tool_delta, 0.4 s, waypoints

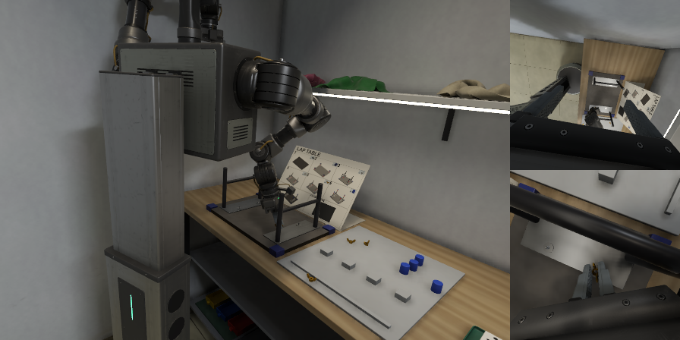R 127 520 1034, 33 94 -9, -27 1 -96, 12. L -201 -71 1340, 0 100 0, 83 0 55, 110. Base. Camera 573, 2 29 96, 100 -6 0

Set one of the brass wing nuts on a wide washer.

R501500503500500500488 L500500500 B500500500
